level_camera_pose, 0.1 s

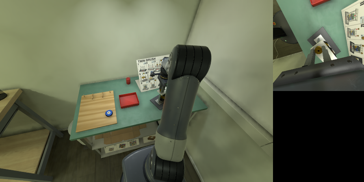R 189 551 547, 0 100 0, -22 0 97, 25. Base. Head -16 46. Camera 1543, 0 72 69, 100 0 0
R547638387500600500478500597025 B500500500 E500500

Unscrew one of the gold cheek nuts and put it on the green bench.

R547637387500600500434500575016 E499500
